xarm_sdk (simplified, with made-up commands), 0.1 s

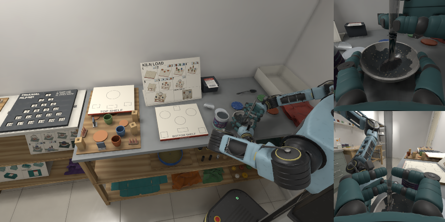R 367 -172 147, 14 99 2, 99 -14 0, 4, tips 19 -10 108, 19 10 108, -19 10 108, -19 -10 108. L 375 -194 51, 61 -77 -21, -79 -62 0, 112, tips 19 66 131, 19 -66 131, -19 -66 131, -19 66 131. Base. Camera 102 667 918, 53 -45 -72, -63 -78 2
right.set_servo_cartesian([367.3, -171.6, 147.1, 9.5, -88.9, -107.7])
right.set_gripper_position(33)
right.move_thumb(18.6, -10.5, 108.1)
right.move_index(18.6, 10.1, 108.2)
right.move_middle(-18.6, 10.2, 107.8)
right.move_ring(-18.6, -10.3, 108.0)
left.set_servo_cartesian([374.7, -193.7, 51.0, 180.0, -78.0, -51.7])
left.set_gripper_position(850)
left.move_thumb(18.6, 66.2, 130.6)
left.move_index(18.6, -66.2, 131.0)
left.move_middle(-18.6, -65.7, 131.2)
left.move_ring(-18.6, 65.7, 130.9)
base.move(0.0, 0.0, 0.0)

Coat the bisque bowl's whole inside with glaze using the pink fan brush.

right.set_servo_cartesian([356.8, -161.4, 142.9, 6.8, -89.1, -104.9])
right.set_gripper_position(0)
right.move_thumb(18.6, -5.2, 104.8)
right.move_index(18.6, 1.5, 101.7)
right.move_middle(-18.6, 2.1, 102.6)
right.move_ring(-18.6, -0.9, 100.9)
left.set_servo_cartesian([374.3, -193.8, 49.1, 179.7, -77.8, -51.5])
left.move_thumb(17.4, 66.0, 131.2)
left.move_index(18.6, -64.6, 131.6)
left.move_middle(-18.6, -66.5, 130.8)
left.move_ring(-18.6, 66.6, 131.0)
